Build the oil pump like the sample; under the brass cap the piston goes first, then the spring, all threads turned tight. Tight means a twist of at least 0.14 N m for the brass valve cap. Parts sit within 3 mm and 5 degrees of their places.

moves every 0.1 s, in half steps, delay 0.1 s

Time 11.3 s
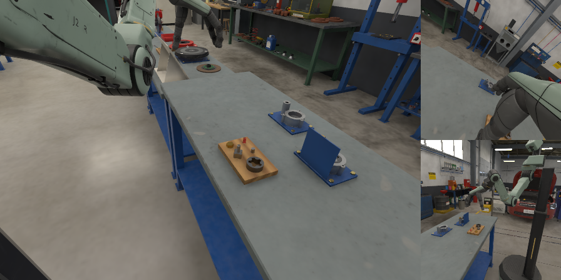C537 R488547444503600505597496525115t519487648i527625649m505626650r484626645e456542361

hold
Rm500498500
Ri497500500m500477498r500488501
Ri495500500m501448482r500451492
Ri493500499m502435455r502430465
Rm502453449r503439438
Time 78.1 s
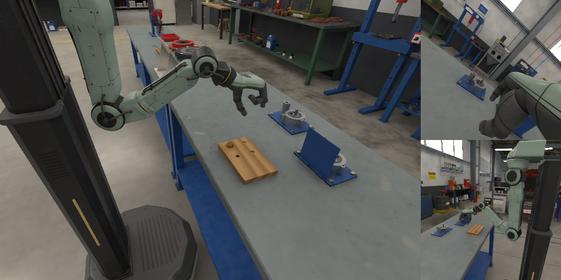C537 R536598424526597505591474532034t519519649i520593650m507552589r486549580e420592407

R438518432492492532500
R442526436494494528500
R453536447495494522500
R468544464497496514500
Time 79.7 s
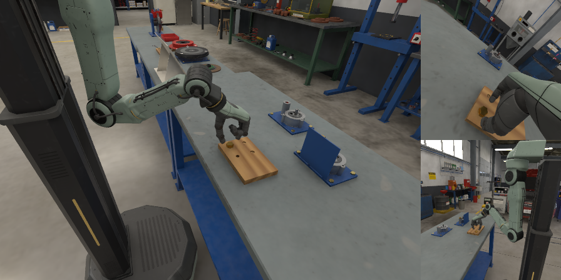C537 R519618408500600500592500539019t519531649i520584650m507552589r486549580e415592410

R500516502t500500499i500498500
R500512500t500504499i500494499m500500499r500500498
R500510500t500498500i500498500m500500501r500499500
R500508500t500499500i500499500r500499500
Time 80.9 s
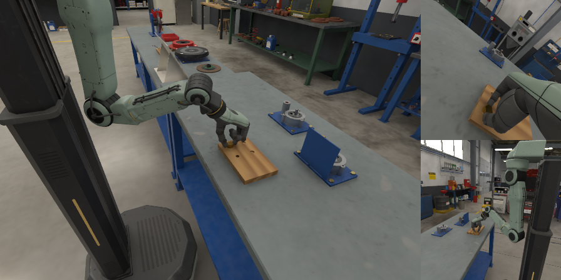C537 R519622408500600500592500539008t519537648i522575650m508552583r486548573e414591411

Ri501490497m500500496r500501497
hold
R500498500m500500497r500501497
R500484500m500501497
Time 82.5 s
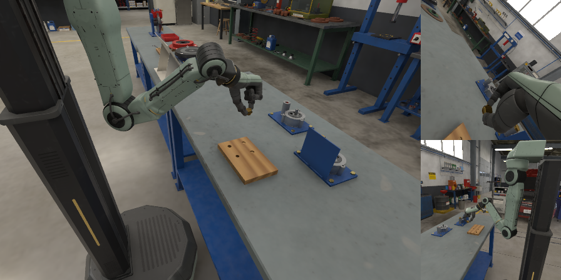C537 R536594425532595505559476577009t519537648i521574650m508554576r486552567e434593406

R544492541493466488500
R545494543493466492500
R547496543492466494500
R547498545490466495500
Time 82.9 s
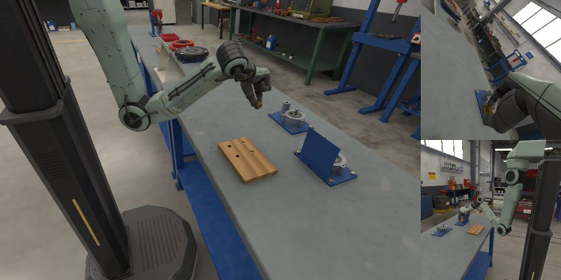C537 R547593434538592509534478591009t519537648i521574650m508554576r486552567e449591405

R547500545490466497500t502511498
R547500543490468501500
R547498543488468507500
R547498543487468511500
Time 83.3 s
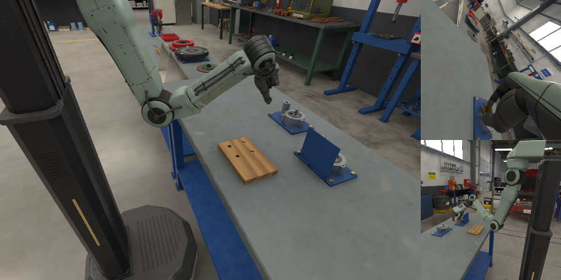C537 R557593444535593510510486598009t520537648i521574650m508554576r486552567e468585408

R549500543487470513500
R549500543489472515500
R547500543489472517500
R544502539489474517500
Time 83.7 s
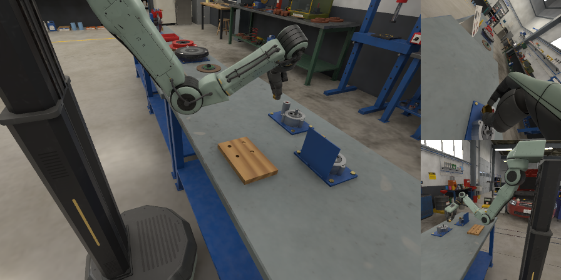C537 R568594454522597508487495599009t520537648i521575650m508554576r486552567e490573413

R540504537491478515500
R538504534493482514500
R532506528493486512500
R528508526495488510500
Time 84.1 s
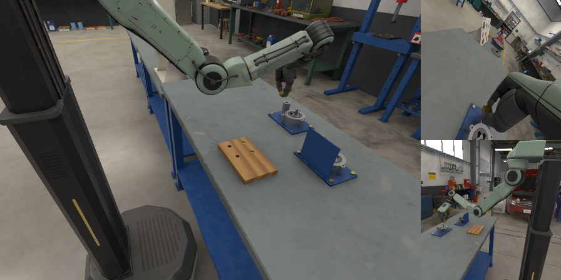C537 R576595461510599504473499596009t520537648i521575650m508554576r486552567e502562418

R528508526498488508500
R526510526498490506500
R523516521498492504500
R521518519498494504500
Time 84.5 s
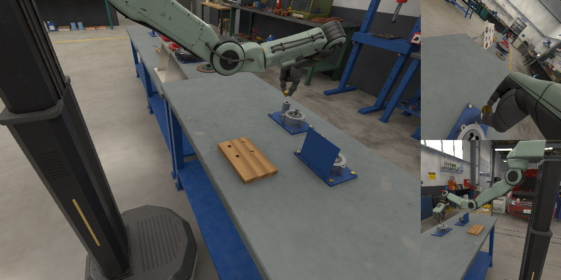C537 R582598468502600501463500593009t520537648i521575650m508554576r486552567e514546424

R519520517498496502500
R513524511
R504526504500500500500
R500516502
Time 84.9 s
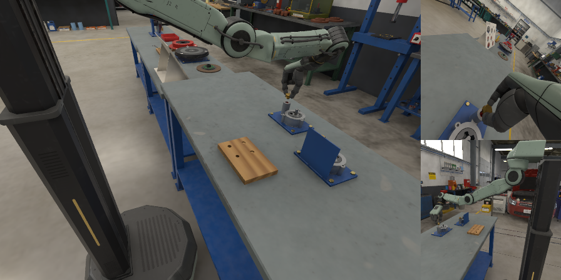C537 R585603470500600500460500592009t520537648i521575650m508554576r486552567e519537426

R500506500
hold
hold
hold
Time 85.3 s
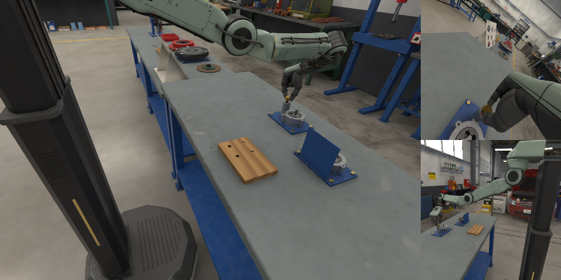C537 R585604471500600500461500592009t520537648i521575650m508554576r486552567e519537426

R500502500
R500504502
R500506502
R500506500
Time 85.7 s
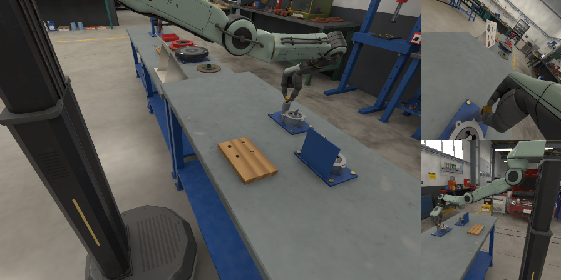C537 R585605471500600500461500592009t520537648i521575650m508554576r486552567e519537426

R500506500
R500506500
R500508500
R500508500
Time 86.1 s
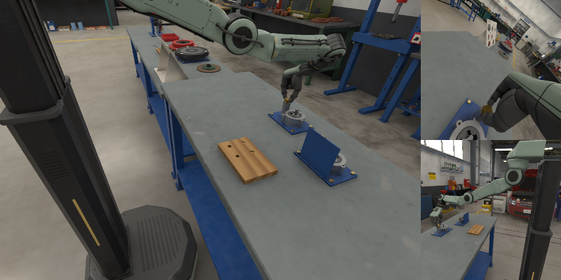C537 R586607471500600500461500592009t520537648i521574650m508554576r486552567e520536426

hold
hold
R500506500500506500500
R500506500500512500500
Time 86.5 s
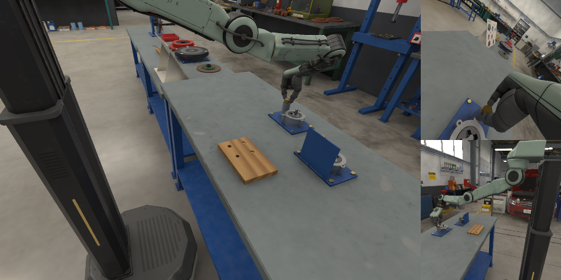C537 R586607471500600500462500593009t520537648i521574650m508554576r486552567e519537426

R500504500500524500500
R500506500500534500500
R498506500500536500500
R498504500500542500500
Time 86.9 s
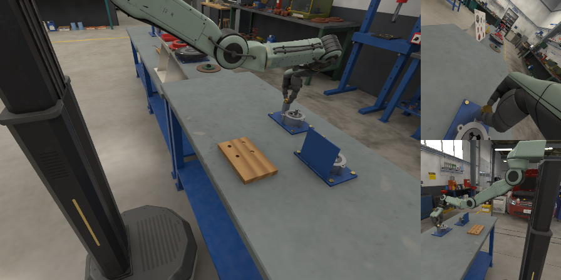C537 R586607471500600500480500598009t520537648i521574650m508554576r486552567e514546424

R500506500500552500500
R500506500500558500500
R498504500500562500500
R498506502500566500500
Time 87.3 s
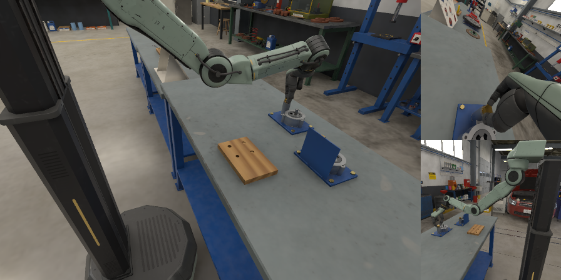C537 R586607471500600500526500597009t519537648i521574650m508554576r486552567e500563422

R500506502500570500500
R498504500500572500500
R498506502500570498500
R500506502500568498500
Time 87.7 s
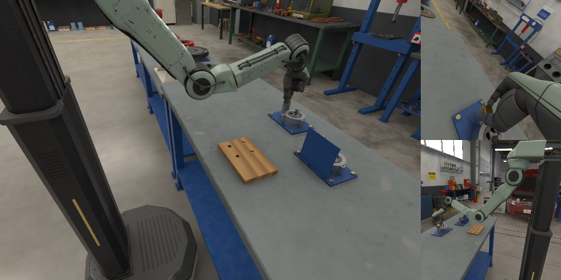C537 R586607471500600500571500570009t519537648i521574650m508554576r486552567e488573423

R500504502500568500500
R500504502500568500500t504511497i501491498
R500506502500568498500
R500504502498568500500
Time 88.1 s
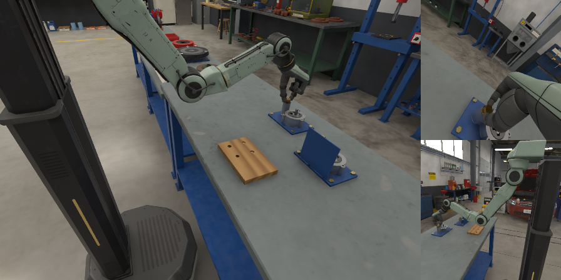C537 R586607470500600501597500526009t519536648i521574650m508554576r486552567e482576427

R500504502498570500500
R500506502498570500500
R500506502498570500500
R500506502498572500500
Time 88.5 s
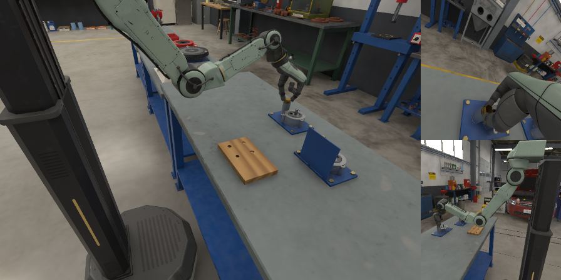C537 R585607470500600500596500474009t519537648i521575650m508554576r486552567e482574435

R500504502500574500500
R500504502500576500500
R500504504498574500500
R500504502498566502500
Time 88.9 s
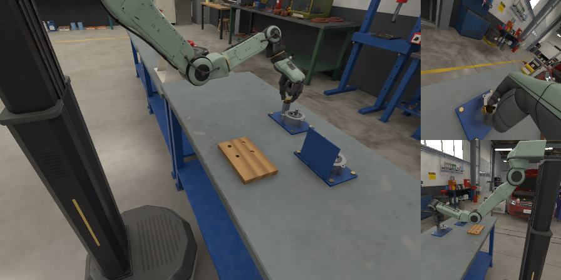C537 R585607470501600501567500426009t519537648i521575650m508554576r486552567e490565444

R502504502500560502500
R502506502500558502500
R502504502500550502500
R502504502500540500500
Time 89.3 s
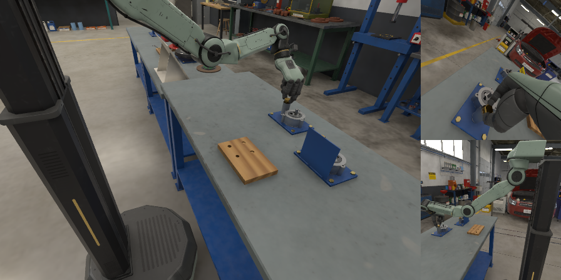C537 R585607471500600500531500405008t519537648i521575650m508554576r486552567e500550452

R502504502500536500500
R500504502500532500500
R500504500500518502500
hold
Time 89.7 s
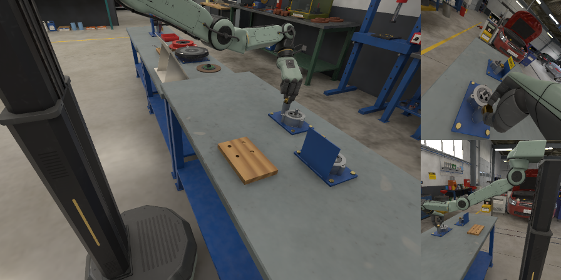C537 R585607471500600500510500401008t519537648i521575650m508554576r486552567e506539455

hold
R500500500500500500500
hold
hold
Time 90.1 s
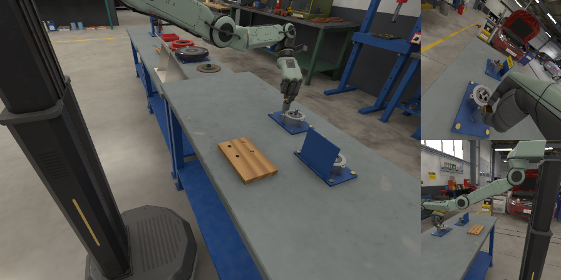C537 R585607471500600499510499401008t520537648i521575650m508554576r486552567e506539455

hold
hold
R500500500
hold
hold
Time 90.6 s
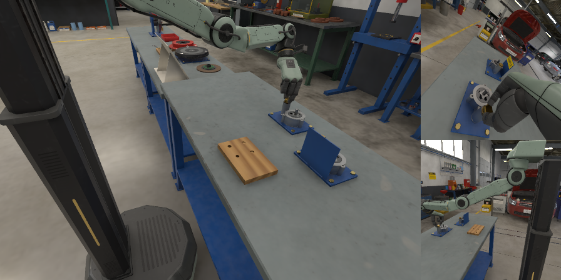C537 R585607470500600500510500401008t520537648i521575650m508554576r486552567e506539455

hold
R502504500500498500500t502506498i500494498
R502506500500494500500t500501500i500499500
R502504500502486500500t500499500i500501500
R502502500502476500500
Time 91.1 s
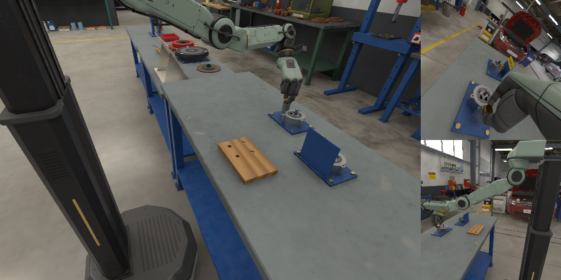C537 R585607471500600500516500401010t519536648i521577650m508554576r486552567e504542454

R500500500500464500500t500499500i500501500
R500500500500456500500t500499500
R500500498500448498500t500496500i500504500
R500500498500440498500t500495500i499505499m500501504r500498505
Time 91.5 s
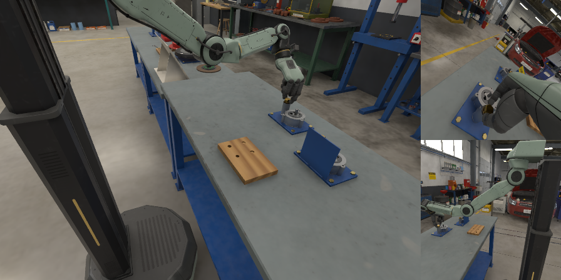C537 R586607471500600500547500412013t520534648i520579651m508554576r486552567e495557449

R498502500500436500500t500495500m500498508r500499506
R498500500500434500500i500502500m500496507r500499506
R500500498500428498500t500499500m500499507r500499506
R500502498500426498500i500499500r500499505
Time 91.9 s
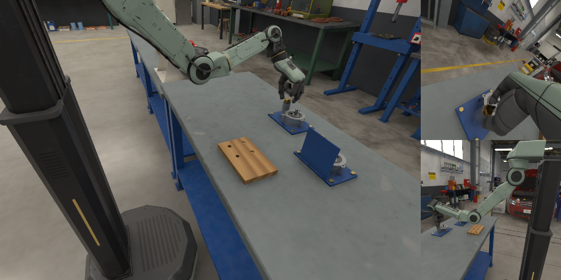C537 R586607471500600500585500447019t519530648i520583650m508551584r486550575e486570440

R500502498500428500500m500502504r500498505
R500500500500430500500m500500503
R500500500502432500500
R500500500502432500500m500500502
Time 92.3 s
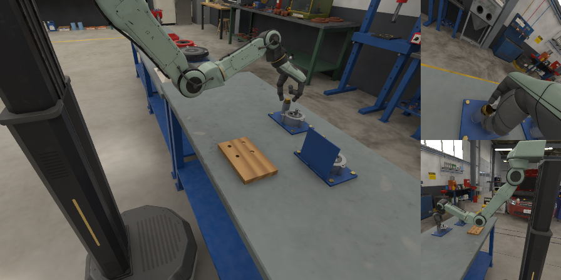C537 R585607470500600499600500499019t519530648i520583650m508553588r486548579e481576431

R500502500502432500500m500500501
R500500500502434500500
R500500500502434502500
R502502500502432502500
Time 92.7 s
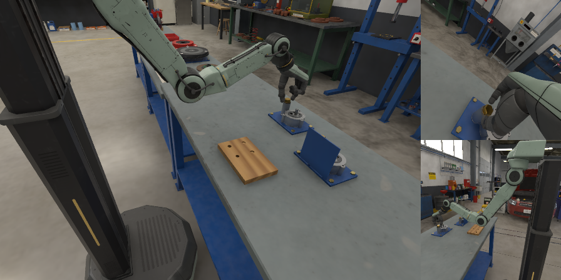C537 R585607470501600499588500548019t519530648i520583650m508552589r486548579e483576425

R502500500502432502500
R500500500500430502500
R500500498500428502500
R500500498502428502500
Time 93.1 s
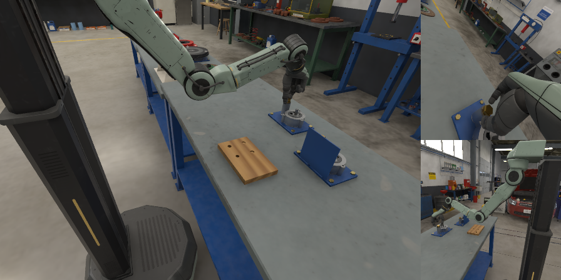C537 R585607470501600499550500587019t519530648i520583650m508552589r486548579e493570422

R500500500502428502500
R500500500500430502500
R500498500500434502500
R500498500500444502500
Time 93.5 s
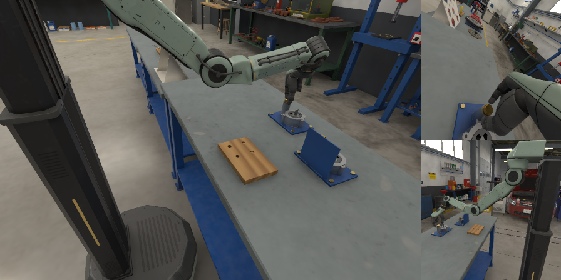C537 R586608470501600500499500600019t519530648i520583650m508552589r486548579e507556423

R500498500500466502500
hold
hold
R498500500500502500500i500499500
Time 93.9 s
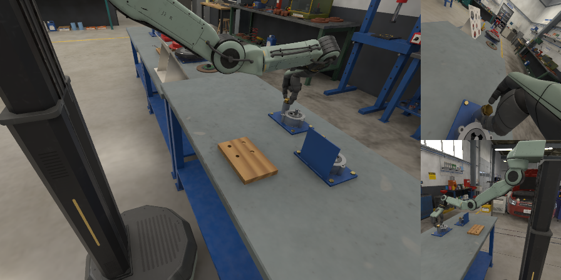C537 R585607470500600500484500599019t519530648i520583650m508552589r486548579e512550424

R500500500500504500500t500504500i500496500
R500500500500506500500t500507500i501492500
R500500500500508500500t500509500i500495500
R500500500500510500500t500503500i501495500
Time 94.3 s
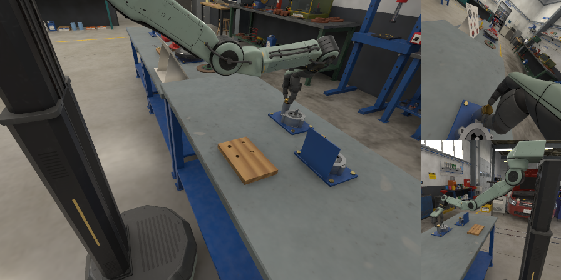C537 R585607471500600500488500599010t520535648i521577650m508552589r486548579e510552423

R500500500500514500500t500498500i500499500
R500500500500532498500t501503499i501495499m500500499r500500499
R500502500500552500500t501508498i501490497m500500496r500500496
R498500500500566500500t501511497i501488496
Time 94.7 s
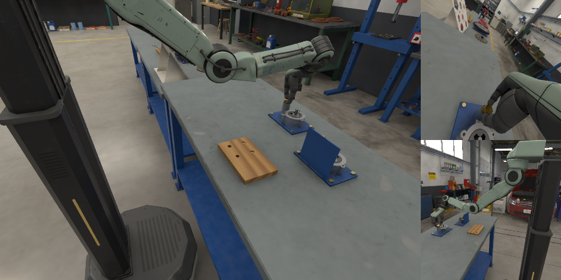C537 R586607471500600500513500599009t519536648i521575650m508553588r486548578e503560422

R500500500500572500500m500500496r500500496
R500500500500574498500t502511497i502488497m500500496r500500497
R500500500500572498500i502489497m500500496r500500497
R498500500500570500500m500500496r500501497
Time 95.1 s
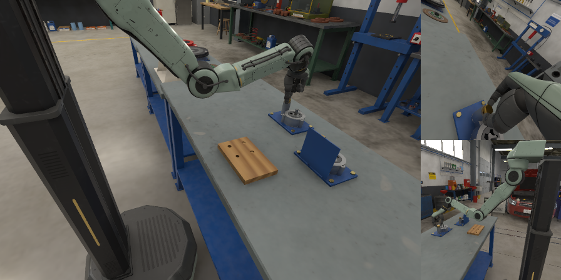C537 R586607470500600500563500577008t519536648i521574650m508553583r486548573e490572422

R498500500500570500500m500500496r500501497
R500500500500568498500
R500500500498568500500m500500497r500501497
R498500502498568500500
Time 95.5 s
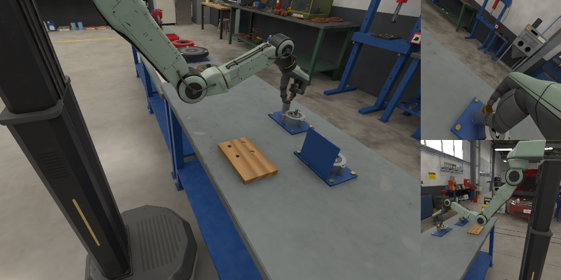C537 R586607470500600501594500535008t519536648i521575650m508553579r486549570e482576426

R500500502498568500500m500501497r500501498
R500500502498568500500
R500500502498568500500r500502499
R500500502500572500500
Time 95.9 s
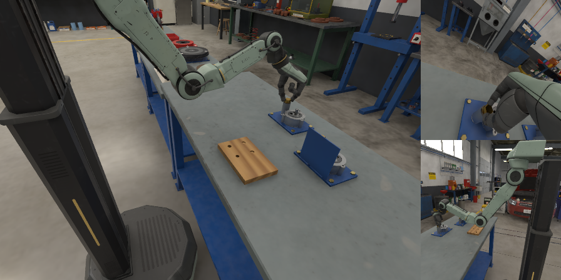C537 R586607470501600500599500483009t519536648i522574650m508554576r486551568e481575433

R500500502500574502500
R500500502498574502500
R500500502498574502500
R500500502498570502500
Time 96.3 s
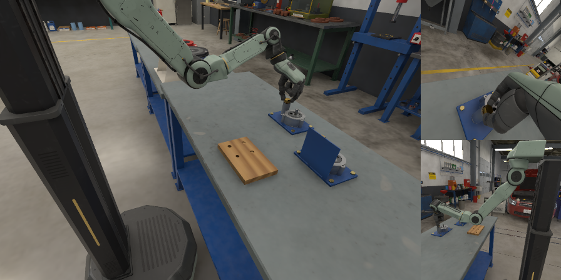C537 R585608470501600501574500432009t518536648i521574650m508554576r486552568e488567443

R500500502498564502500
R500500502498558502500
R502500502500554502500
R500500502500546502500
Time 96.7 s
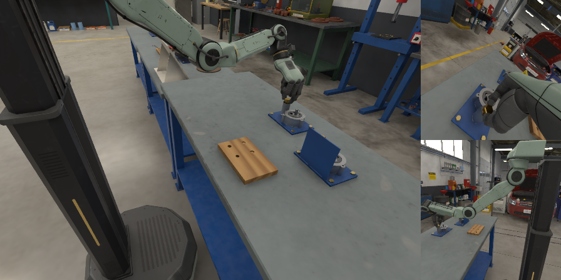C537 R585608470501600500536500407009t518536648i521574650m508554576r486552568e498553451

R500500502500538502500t505511498i501489497
R502500500500536502500
R500500500502528502500
hold
